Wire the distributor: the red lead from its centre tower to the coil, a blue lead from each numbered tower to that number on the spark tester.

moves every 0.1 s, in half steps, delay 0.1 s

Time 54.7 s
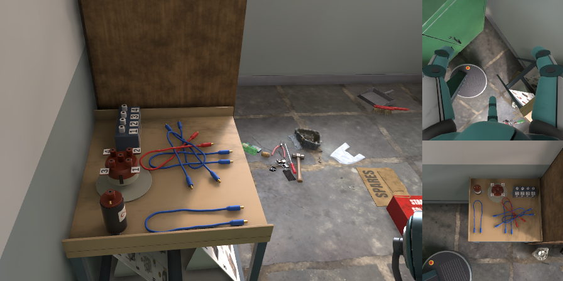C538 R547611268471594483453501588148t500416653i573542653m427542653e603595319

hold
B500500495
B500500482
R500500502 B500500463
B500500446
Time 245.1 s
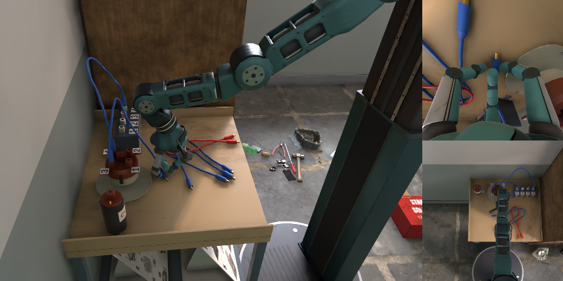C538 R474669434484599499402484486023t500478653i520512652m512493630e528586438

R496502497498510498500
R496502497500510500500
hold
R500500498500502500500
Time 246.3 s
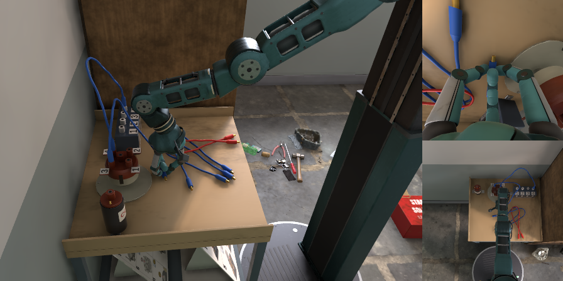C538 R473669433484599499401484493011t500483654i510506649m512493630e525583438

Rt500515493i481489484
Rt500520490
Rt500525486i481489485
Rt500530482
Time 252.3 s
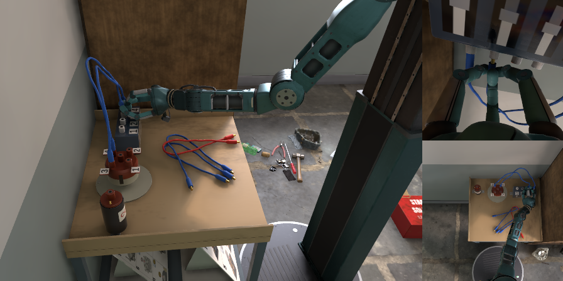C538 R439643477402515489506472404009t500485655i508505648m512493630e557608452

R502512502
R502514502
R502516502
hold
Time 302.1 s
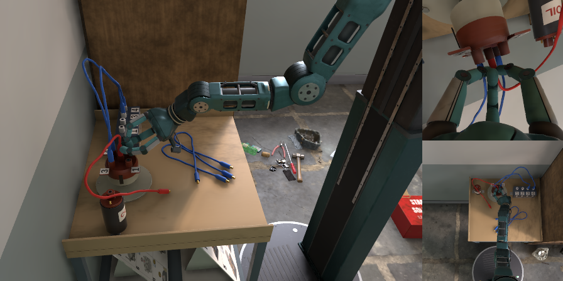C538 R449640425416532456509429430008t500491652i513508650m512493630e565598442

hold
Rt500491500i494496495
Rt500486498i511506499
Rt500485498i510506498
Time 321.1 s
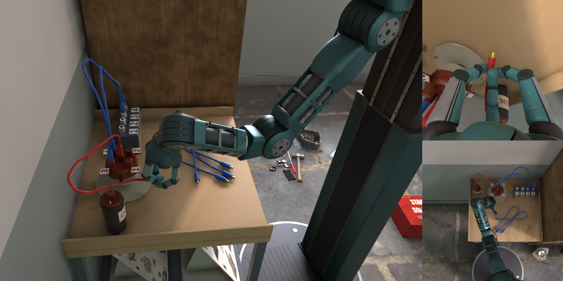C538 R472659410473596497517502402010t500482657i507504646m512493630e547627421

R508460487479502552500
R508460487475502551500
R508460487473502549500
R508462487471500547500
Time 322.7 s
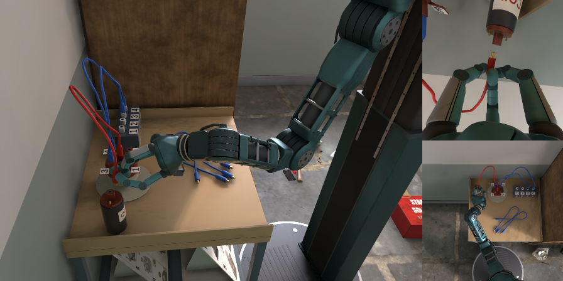C538 R455629386409530470521472406010t500482657i507504646m512493630e560634421

R492508497
hold
hold
hold
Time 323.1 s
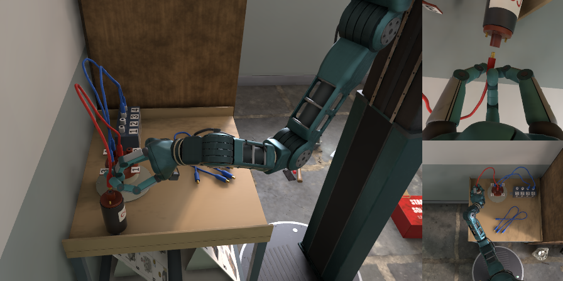C538 R453631384409530471520472406010t500482657i507504646m512493630e559633420

R496502499501500494500
R494508499501500490500
R492512499503500490500
R494516499503500492500
R496514499
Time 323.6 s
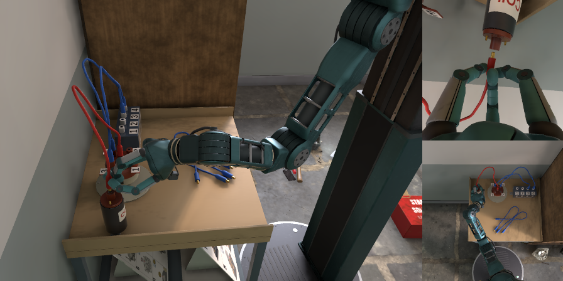C538 R452632384411535471519472406010t500482657i507504646m512493630e557632419

R500510500
hold
R500510500
hold
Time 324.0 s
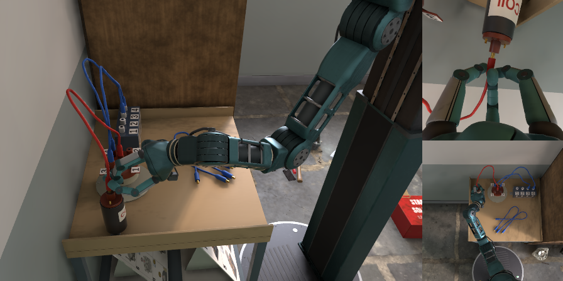C538 R452633384411536472519472406010t500482657i507504645m512493630e557632419

hold
R500512500
R502514498
hold
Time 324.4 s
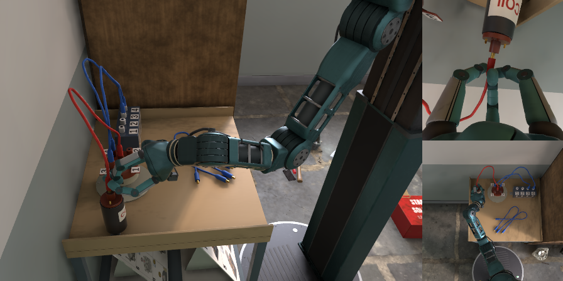C538 R452633384411535472519472406010t500482657i507504645m512493630e557632419

R500516498
hold
R500516500
hold
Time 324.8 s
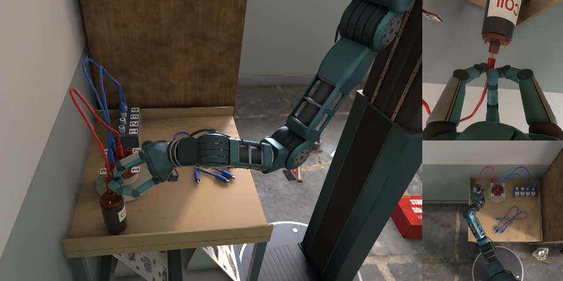C538 R452634384411535472519472406010t500482657i507504645m512493630e557632419

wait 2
R500518500
R500522500
R500526500
R500530500
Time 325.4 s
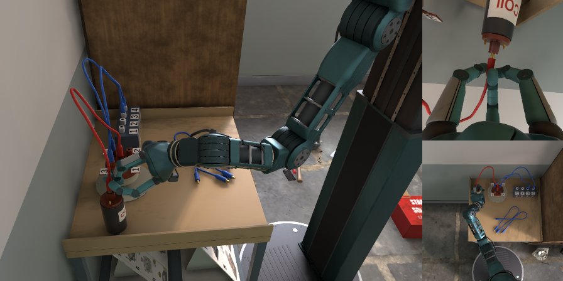C538 R452634384411535472519472406010t500482657i507504645m512493630e557632419

hold
hold
hold
R500522498
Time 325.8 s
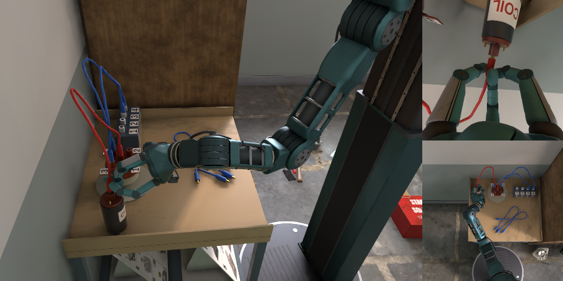C538 R452635384410534472519472406010t500481657i506504644m512493630e558632419

R500524498
R501528496
R503532496
R503536496
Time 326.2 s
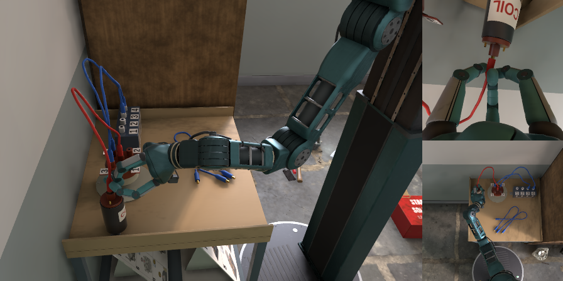C538 R452635384410534472519472406010t500481657i506503644m512493630e558633419

Rt500509494
R501536496
Rt500511494
Rt500516493
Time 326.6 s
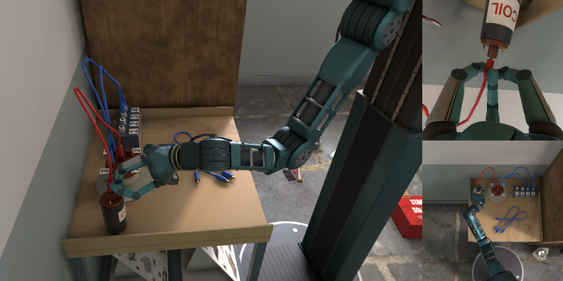C538 R452636384410534472519472406010t500477657i502501642m513493628e558633419

Ri486492488
hold
hold
hold
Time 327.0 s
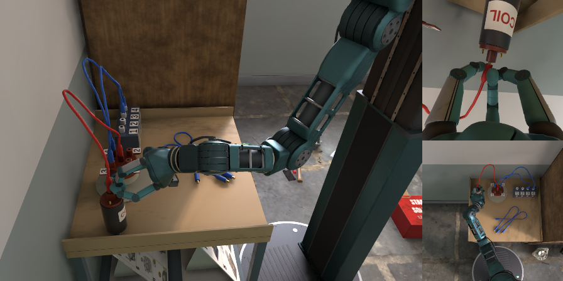C538 R452638384411535472519472406010t500477656i501501641m513492627e558633419

R502514502
hold
R502514500
hold
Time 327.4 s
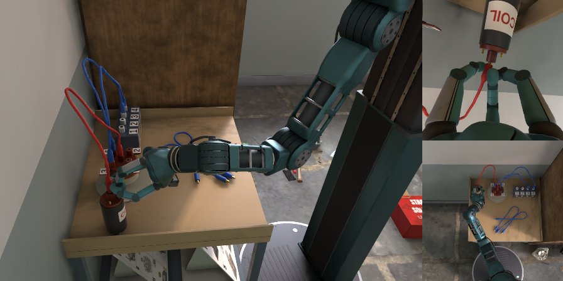C538 R452638384411535472519472406010t500476656i501501641m513492627e558633419

hold
R502514500
hold
hold
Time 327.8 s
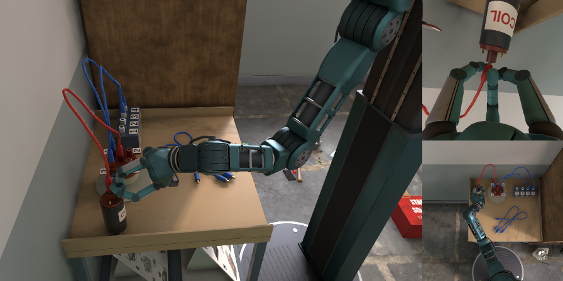C538 R452638384411535472519472406010t500476656i501501642m513492627e558633419

hold
hold
hold
hold
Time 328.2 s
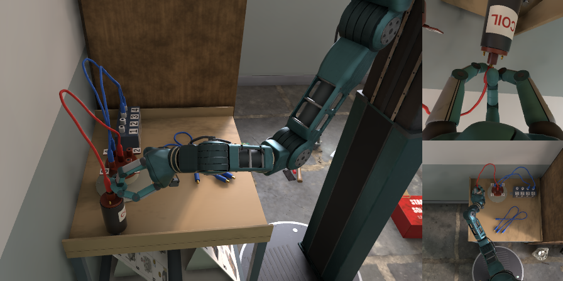C538 R452639384411536472518472406005t500483654i500500641m514492626e559633420

Rt500511495
hold
Rt500512494
hold
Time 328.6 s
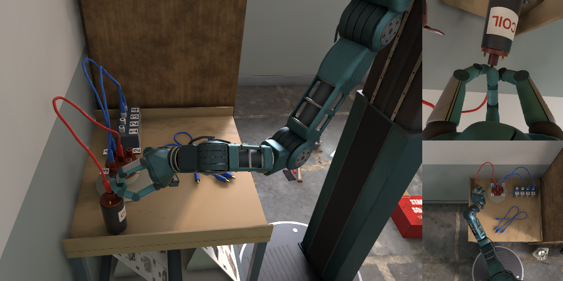C538 R452639385411536472518472406004t500485654i500500641m514492626e558633420

hold
hold
hold
hold
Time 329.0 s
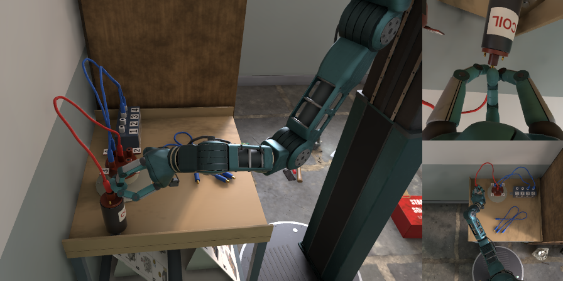C538 R452639385411536472518472406004t500485653i500500641m514492626e558633420

hold
R507502495
R510498497
R512492500
R512484500
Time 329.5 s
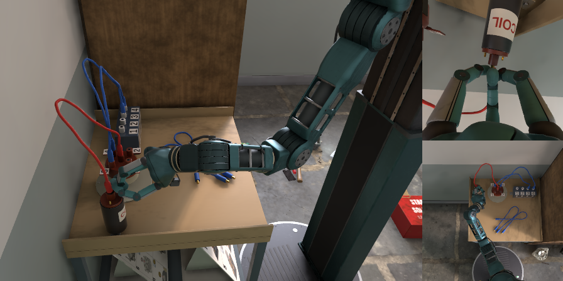C538 R453639385411536472518472406003t500488652i499500641m514492626e559634420

R508480501
R504482503
R501490504
hold
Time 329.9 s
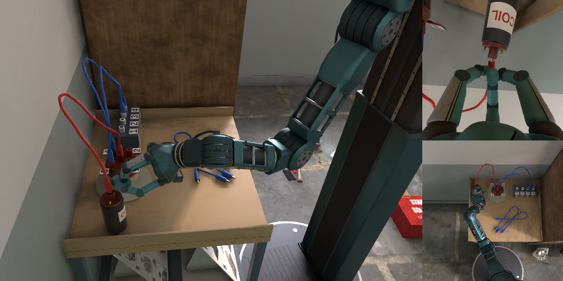C538 R455635385411536472519472406002t500489652i499500640m514492626e559634420

hold
hold
hold
hold
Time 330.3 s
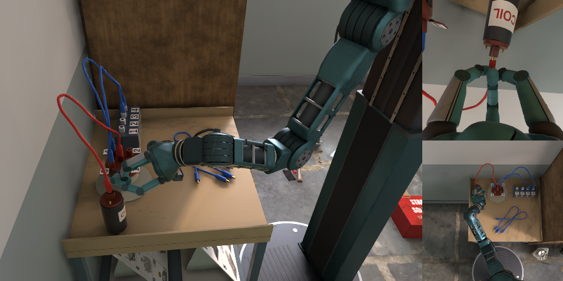C538 R455635386411536472519472406002t500489652i499500640m514492626e559634420

hold
R500500498
R501500496
hold
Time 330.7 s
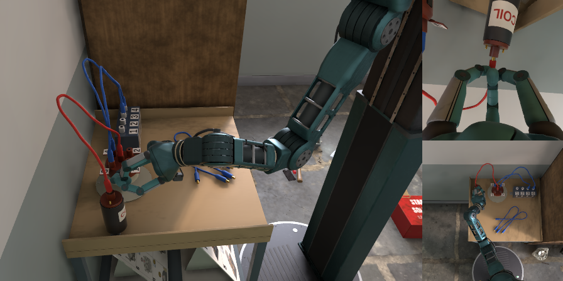C538 R455635386411536472518472406002t500489652i499500640m514492626e559634420

hold
hold
Rt500490499i517510511
Ri521512512
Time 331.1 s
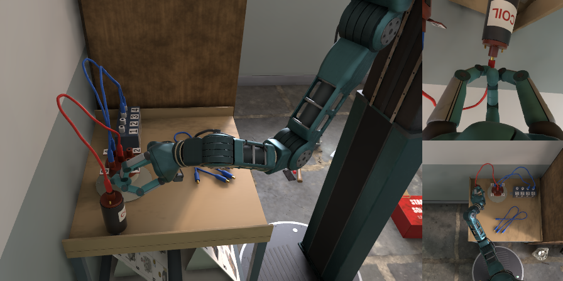C538 R455635385411536472519472406002t500488652i499500641m514492626e559634420

Rt500492499
Rt500500497
hold
hold
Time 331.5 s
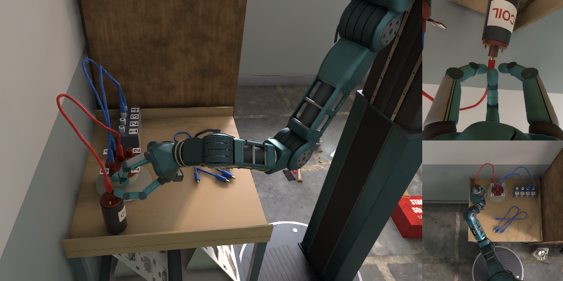C538 R455635385411536472519472406020t500481649i519511652m512493630e559634420

hold
Rt500498502
Rt500497503
Rt500498502
hold
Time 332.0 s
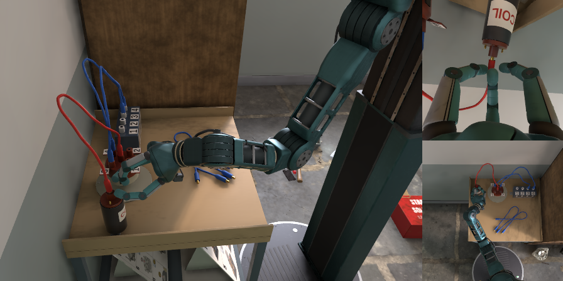C538 R455635385411536472519472406021t500480650i520511652m512493630e559634420

Rt500501499
hold
R496500499497502495500t500498501
R492498499491504493500t500496502
R486496498486504486500t500496502
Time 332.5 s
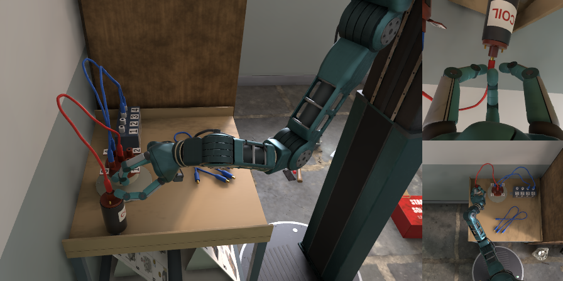C538 R455635385412537472518471406021t500480650i520511652m512493630e559633420

R484494496484506484500
R484494496486506486500t500500501
R488496498489504488500
R494498499t500500501
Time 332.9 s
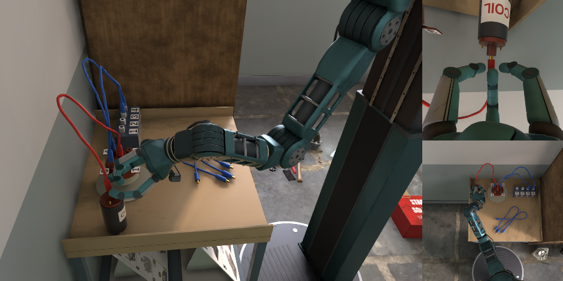C538 R452634384414542471511460409023t500476652i520511652m512493630e554630418

hold
hold
hold
Rt500511499i485491496
Ri480488489
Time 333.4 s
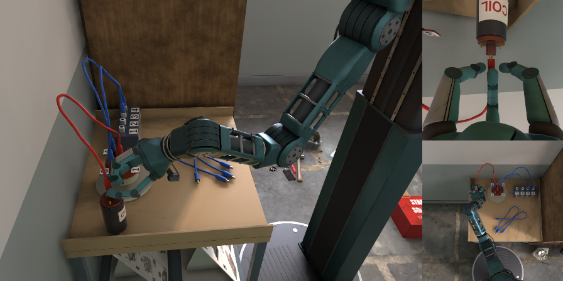C538 R451634384415544471509458410023t500476653i520511652m512493630e552629417

Ri480488488
Rt500509499i480489485
Rt500515496i481489484
Rt500522493i481489484
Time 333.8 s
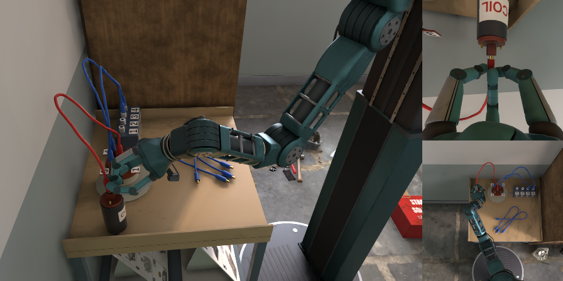C538 R451634384415544471509458410011t500481655i507504647m512493630e552629417

Rt500529486i481489484
Rt500533483i482489484
Rt500532483
hold
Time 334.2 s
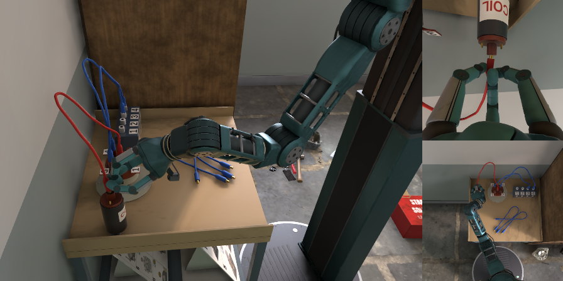C538 R451634385415544471509458410010t500480657i506503646m512493630e552629417

hold
hold
Rt500511492i507504504
Rt500511491i512507506
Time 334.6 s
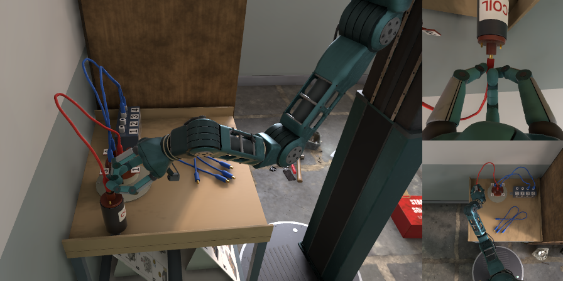C538 R451634384415544471509458410010t500481657i506504647m512493630e552629417

Rt500512491i515509507
Rt500512489
Rt500512491i502501501
Rt500511494i494496497
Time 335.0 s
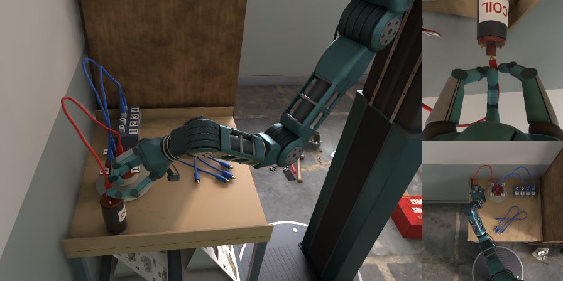C538 R451634384415544471509458410014t500491648i520512653m512493630e552629418

Rt500508499i491495496
Rt500498504i485491493
Rt500495505i479488489
Rt500493503
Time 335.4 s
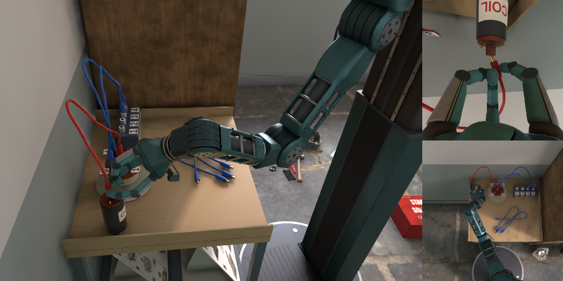C538 R451634384415544471509458410010t500496647i519511653m512493630e552629417

Rt500496500
Rt500501496
Rt500505495
Rt500511492
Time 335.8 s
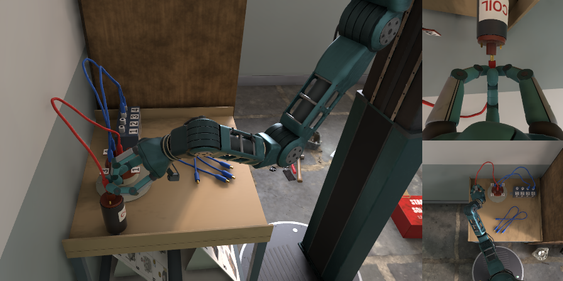C538 R451634384415544471509458410009t500486650i510506649m512493630e552629417

hold
hold
Rt500510499
Rt500518495
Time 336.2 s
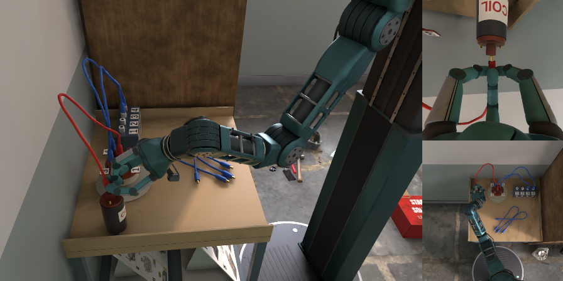C538 R451634384415544471509458410009t500487649i510506649m512493630e552629417

Rt500526488
Rt500528483
Rt500522486
Rt500515490
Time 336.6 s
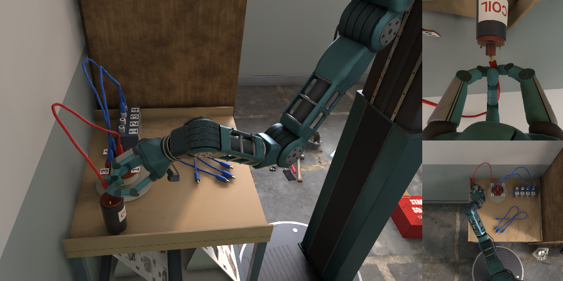C538 R451634384415544471509458410008t500493651i514508651m512493630e552629417

hold
hold
hold
hold
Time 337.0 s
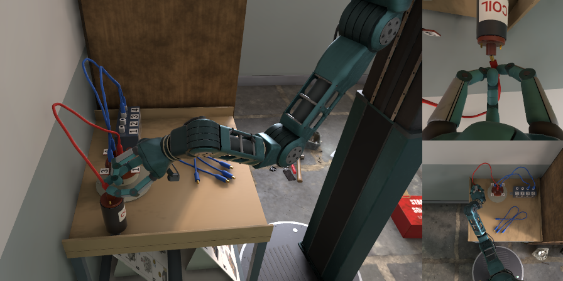C538 R451634384415544471509458410007t500494651i515509651m512493630e552629417

hold
hold
hold
hold
hold
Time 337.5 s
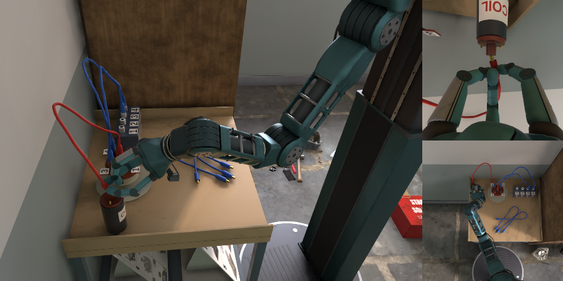C538 R451634384415544471509458410008t500494650i515509651m512493630e552629417

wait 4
R504498501
R508498503
R517498510501498494500
R526500520504496488500
R536508531507492481500
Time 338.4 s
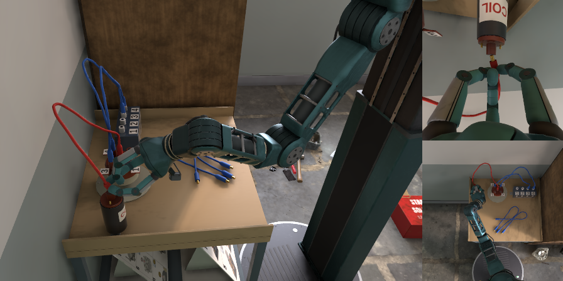C538 R453634385416545470509458410008t500494650i515509651m512493630e553630418

R543514542508486473500
R549524553509480465500
R552532560512474459500
R550538561514472459500
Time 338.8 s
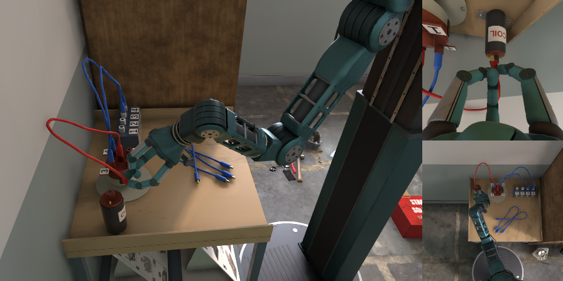C538 R462637393428561466510461408008t500494650i515509651m512493630e553631422

R546540561518472460500
R540546560523476463500
R534548559527480465500
R528550558531484468500
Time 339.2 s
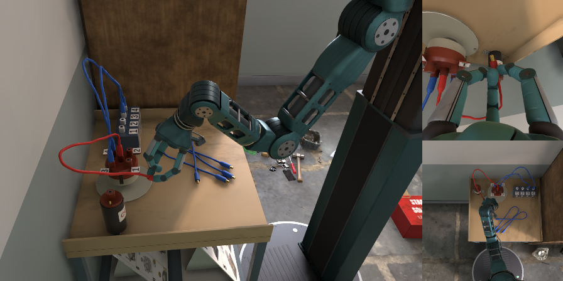C538 R472646405455582464518468407007t500494650i515509651m512493630e551632428

R524552558535486468500
R521552555536488471500
R518550549534490472500
R515546540530492474500
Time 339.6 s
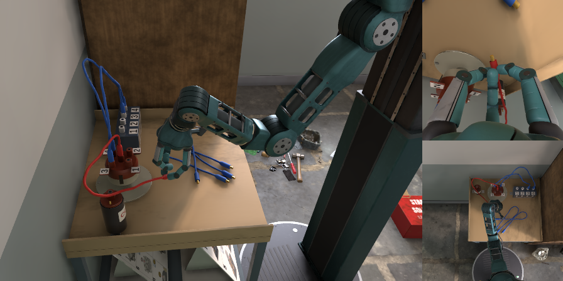C538 R478657418479596481522485404007t500494650i515509651m512493630e550631430

R512540532523494477500
R509532521517496482500
R506524513510498487500
R503516506507500493500
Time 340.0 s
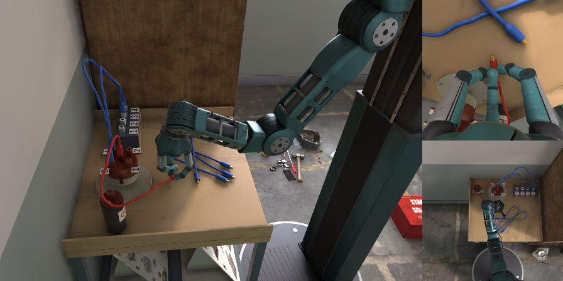C538 R481666425495600497526498403007t500494650i515509651m512493630e548630429

R502508502505500497500
R500504500
hold
hold
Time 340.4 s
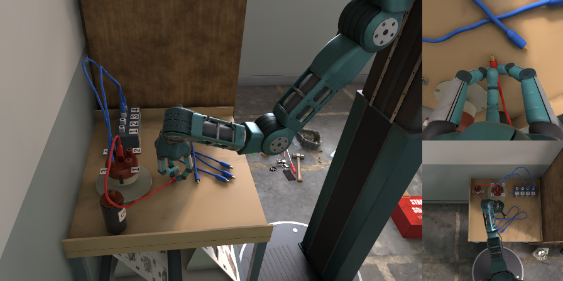C538 R482668426499600500526500403007t500494650i515509651m512493630e547629429

hold
Rt500484499i510506500
Rt500486498i511506498
Rt500484499i510506498
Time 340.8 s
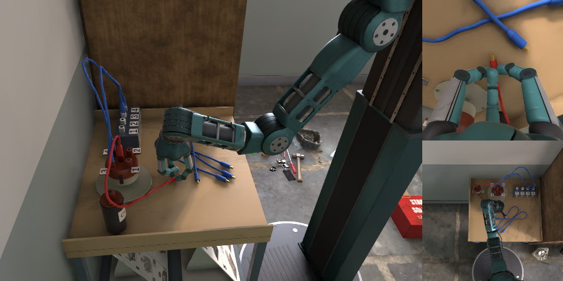C538 R482668426499600500526500403013t500489649i517510650m512493630e547629429

Rt500489501i506503501
Rt500497502i499499503
Rt500503500i497498503
Rt500506499
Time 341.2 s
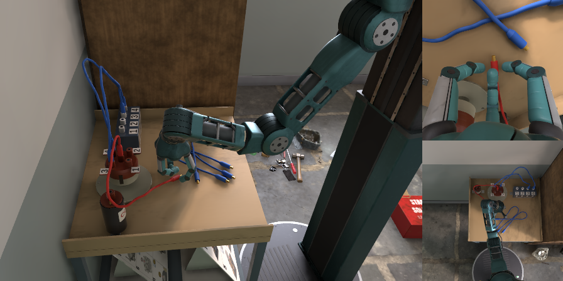C538 R482668426499600500526500403027t500476650i524514651m512493630e547629429

Rt500505498i497498501
hold
Rt500501500
Rt500498502
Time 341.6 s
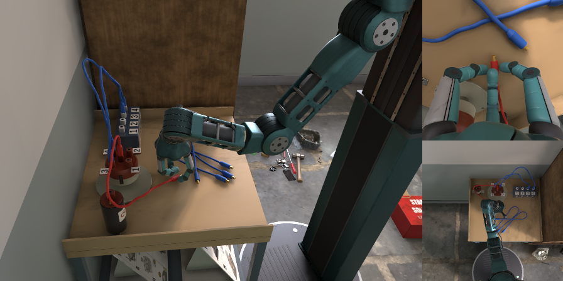C538 R482668426499600500526500403020t500481649i520512653m512493630e547629429

hold
R500500500500500498500
R501500496503498496500
R499500494507494495500
R497502490511488491500t500498501
R498504488514486488500t500496502
